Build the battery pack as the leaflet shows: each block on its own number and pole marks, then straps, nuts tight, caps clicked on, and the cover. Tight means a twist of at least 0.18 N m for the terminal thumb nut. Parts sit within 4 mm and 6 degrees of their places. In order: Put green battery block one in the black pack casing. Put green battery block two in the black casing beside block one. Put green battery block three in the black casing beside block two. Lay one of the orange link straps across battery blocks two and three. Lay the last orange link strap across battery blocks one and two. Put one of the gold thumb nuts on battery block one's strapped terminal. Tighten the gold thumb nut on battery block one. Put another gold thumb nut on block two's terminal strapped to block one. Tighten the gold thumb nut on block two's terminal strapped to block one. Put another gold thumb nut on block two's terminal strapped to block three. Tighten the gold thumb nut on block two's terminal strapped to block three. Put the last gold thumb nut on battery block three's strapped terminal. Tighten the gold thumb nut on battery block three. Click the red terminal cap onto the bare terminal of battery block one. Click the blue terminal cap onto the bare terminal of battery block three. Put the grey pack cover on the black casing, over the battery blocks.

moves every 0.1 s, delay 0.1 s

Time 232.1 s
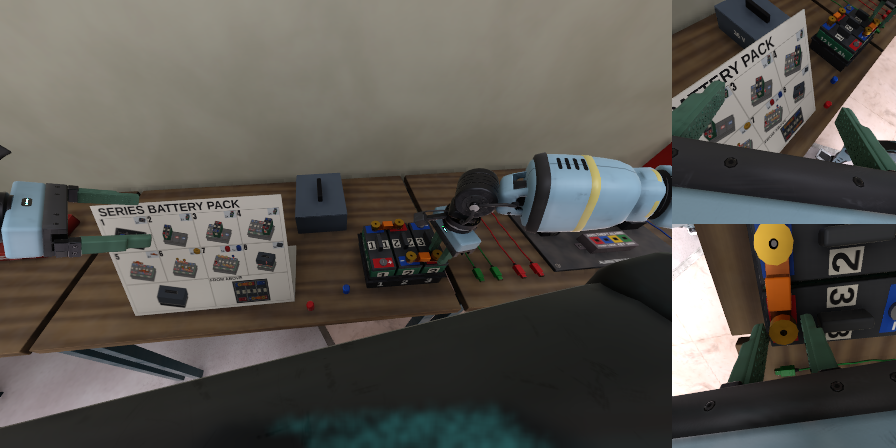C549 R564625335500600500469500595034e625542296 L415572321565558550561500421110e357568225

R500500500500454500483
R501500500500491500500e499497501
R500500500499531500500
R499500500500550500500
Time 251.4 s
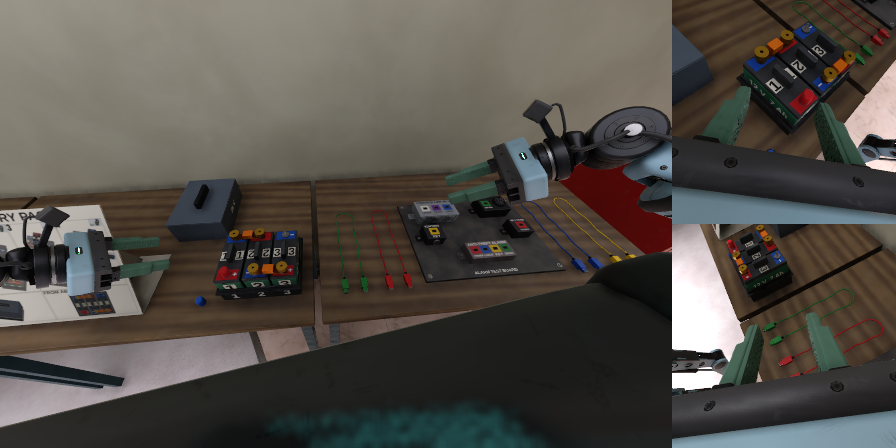C549 R552572338420557518523500597044e641544265 L406602321562557554566500425058e359575216

L494549490500497501500
L496549489500497501500
L499548488500497500500
L501547490500497500500
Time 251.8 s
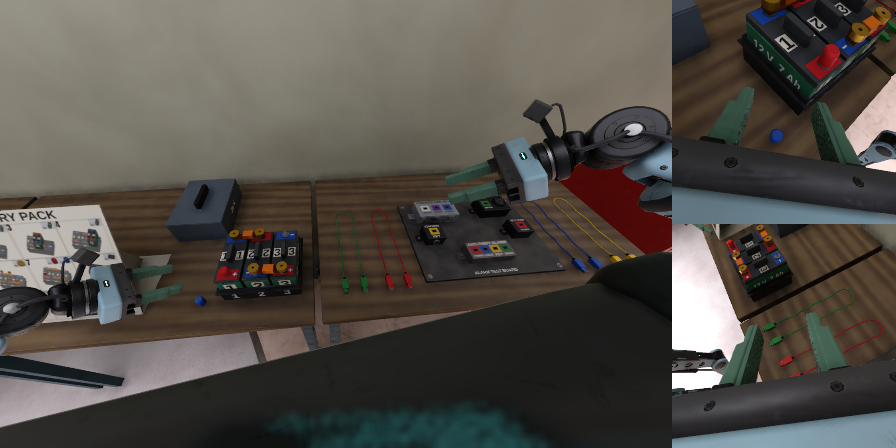C549 R552572338420557518523500597044e641544265 L404621318560557556568500427058e362581210

L504538497
L506528503
L504514504
L502504501
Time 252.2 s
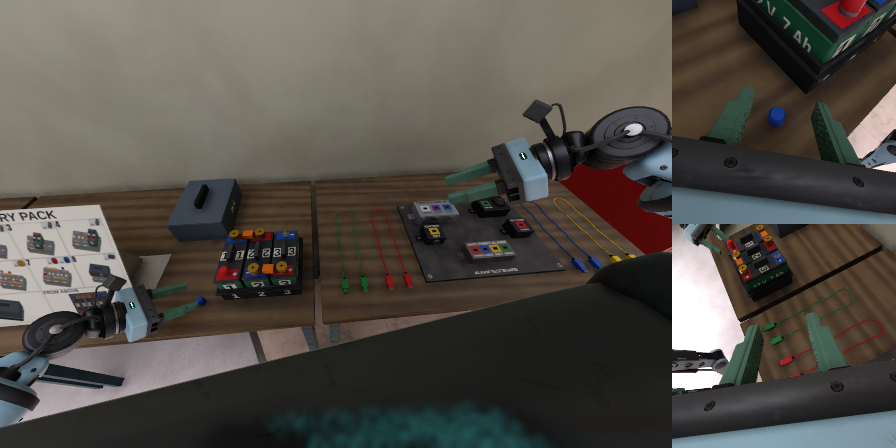C549 R552572338420557518523500597044e641544265 L405641315558557558571500429058e367589209

hold
hold
hold
hold
L500508502500500500485
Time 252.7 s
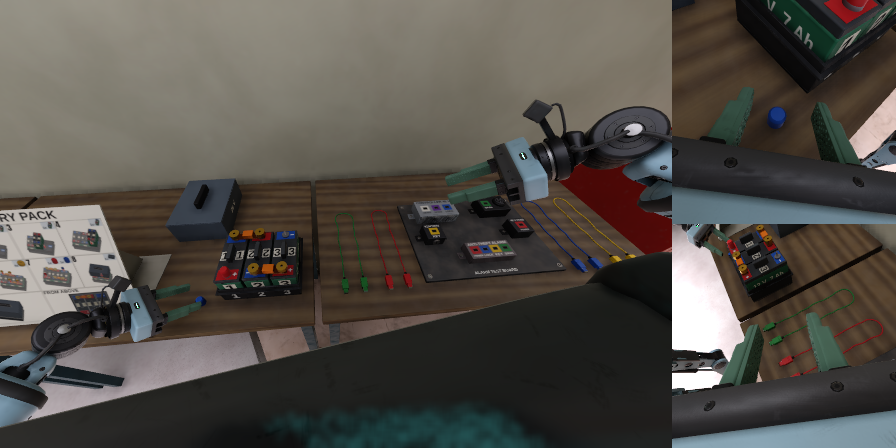C549 R552572338420557518523500597044e641544265 L406642316558557558571500429058e368590210

L501515503500500500479
L501516502
L500512501500500500496
L500509500
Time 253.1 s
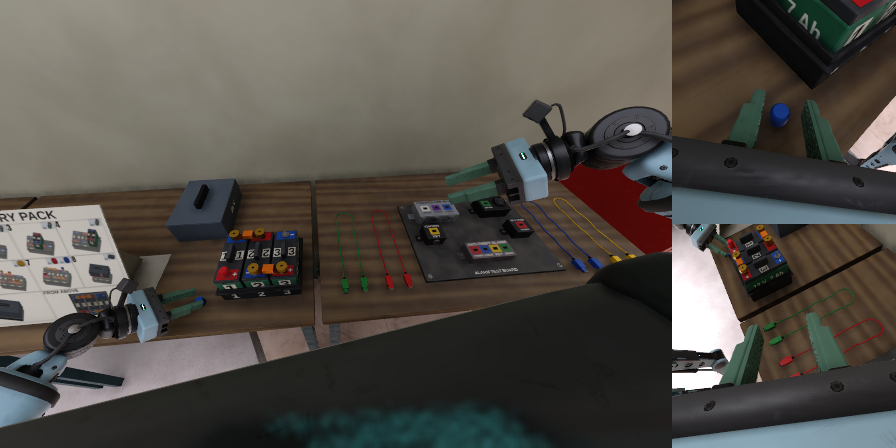C549 R552572338420557518523500597044e641544265 L406646316558557558571500429037e370593211

L500506500500500500465
L499504500
hold
hold
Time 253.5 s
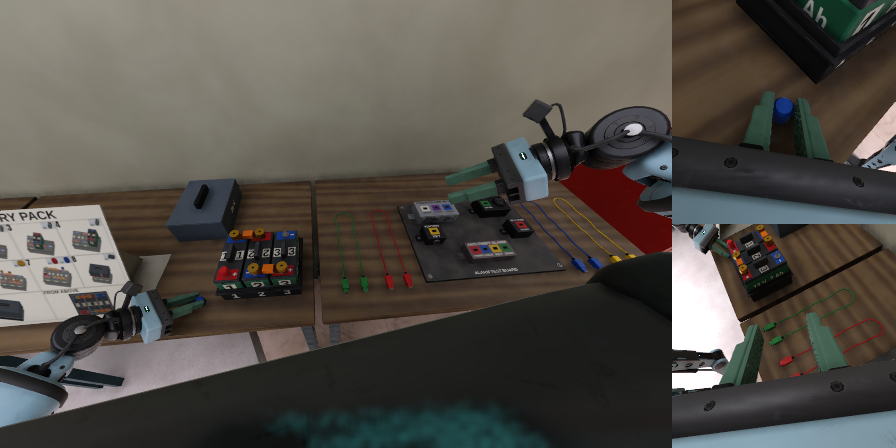C549 R552572338420557518523500597044e641544265 L406649316558557558570500429020e371595211

L500500500
L500492500
L500482500
L500470500
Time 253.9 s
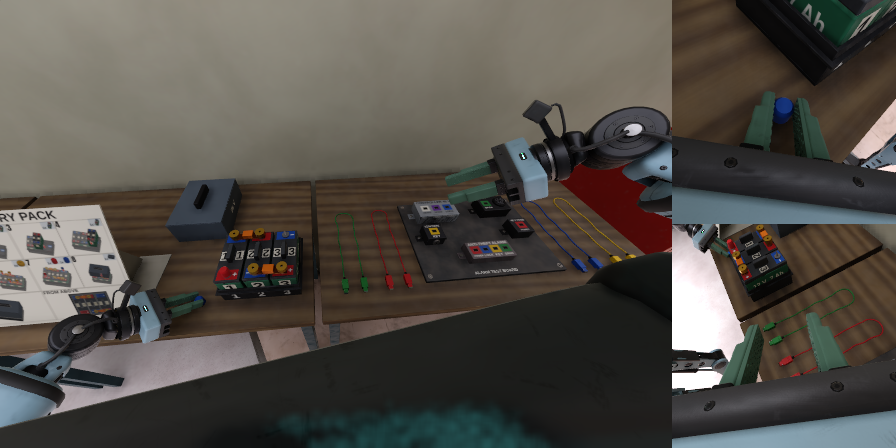C549 R552572338420557518523500597044e641544265 L406647316558557558571500429020e370594211

L501466499
L500477500
L500492500
L500499500
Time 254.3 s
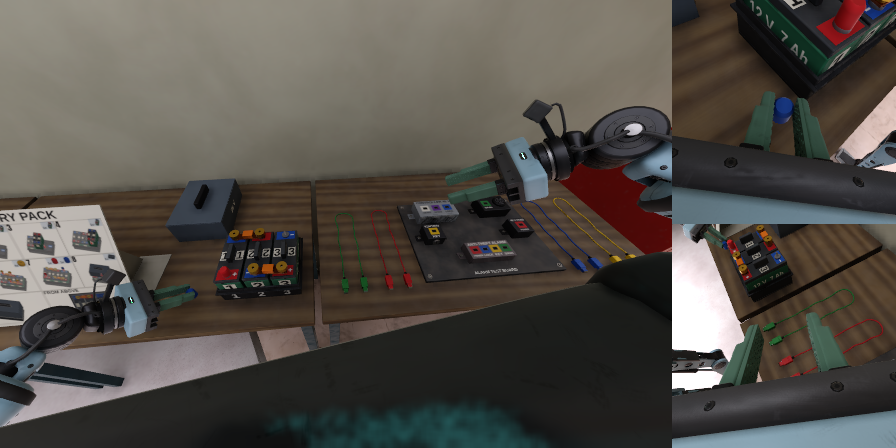C549 R552572338420557518523500597044e641544265 L406636316558558558571500429020e366587210

hold
L501497502
L506483512500502500500
L512467522500505500500
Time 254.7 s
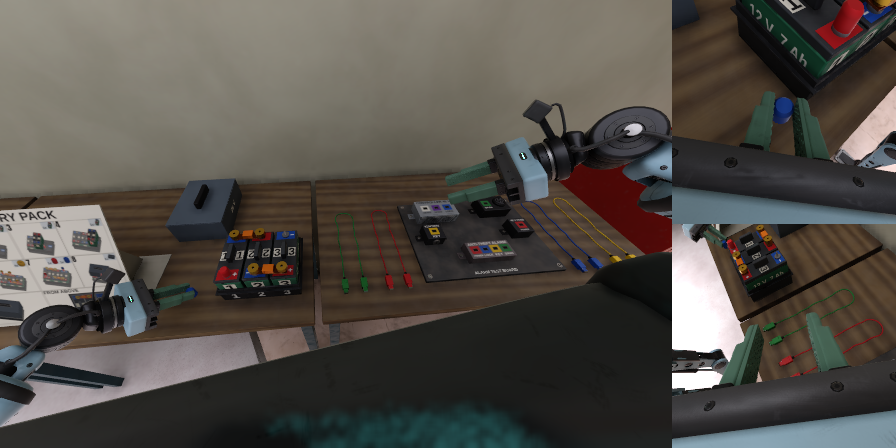C549 R552572338420557518523500597044e641544265 L406635317558557558571500429020e366587210

L517461527500509500500
L521463528500512500500
L526465528500513500500
L530468528500513500500
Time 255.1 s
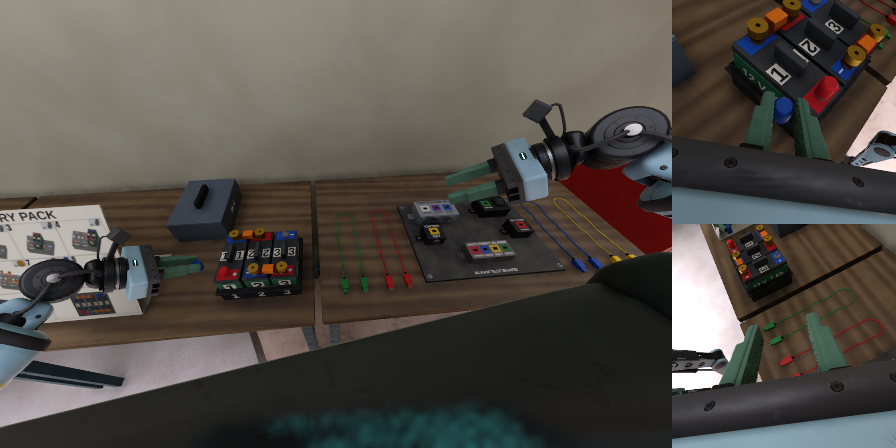C549 R552572338420557518523500597044e641544265 L415618329566557549559500419020e366587223

L533474527500513500500
L537479527500514500500
L541485526500513500500
L543491525500513500500
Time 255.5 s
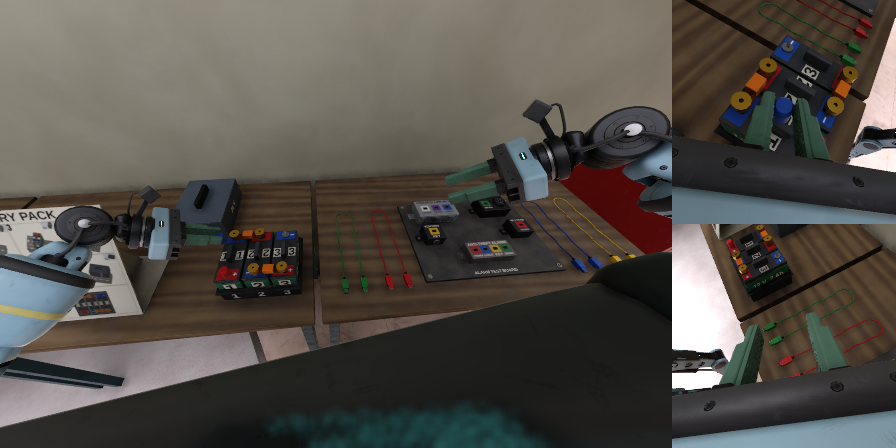C549 R552572338420557518523500597044e641544265 L430607341575557534541500409020e373589245

L545499523500513500500
L545505521500513500500
L544512519500513500500
L542517517501512500500
